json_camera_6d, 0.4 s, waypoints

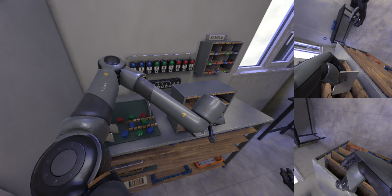R 627 301 407, 24 -62 75, 30 78 55, 40, tips 17 19 123, 26 75 125, 6 75 125, -15 75 121. L 284 127 481, -6 46 89, -99 7 -11, 0, tips 16 -41 124, 24 -56 125, 6 -55 124, -14 -43 56. Base. Head 44 33. Camera 550, 0 -84 -54
{"right": {"position": [0.627, 0.301, 0.407], "rotation": [0.921, -0.094, -0.379, 0.305, 0.779, 0.548], "gripper": 0.040, "thumb": [0.017, 0.019, 0.123], "index": [0.026, 0.075, 0.125], "middle": [0.006, 0.075, 0.125], "ring": [-0.015, 0.075, 0.121]}, "left": {"position": [0.284, 0.127, 0.481], "rotation": [0.116, 0.885, -0.451, -0.991, 0.074, -0.110], "gripper": 0.000, "thumb": [0.016, -0.041, 0.124], "index": [0.024, -0.056, 0.125], "middle": [0.006, -0.055, 0.124], "ring": [-0.014, -0.043, 0.056]}, "base": [0.000, 0.000, 0.000], "head": [0.763, 0.575]}

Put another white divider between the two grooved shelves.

{"right": {"position": [0.627, 0.301, 0.406], "rotation": [0.920, -0.094, -0.379, 0.305, 0.779, 0.548], "gripper": 0.039, "thumb": [0.017, 0.019, 0.124], "index": [0.026, 0.075, 0.125], "middle": [0.006, 0.075, 0.125], "ring": [-0.015, 0.075, 0.121]}, "left": {"position": [0.284, 0.123, 0.486], "rotation": [0.113, 0.893, -0.435, -0.991, 0.070, -0.114], "gripper": 0.000, "thumb": [0.019, -0.060, 0.117], "index": [0.023, -0.046, 0.121], "middle": [0.006, -0.047, 0.120], "ring": [-0.013, -0.042, 0.057]}, "base": [0.000, 0.000, 0.000], "head": [0.763, 0.575]}
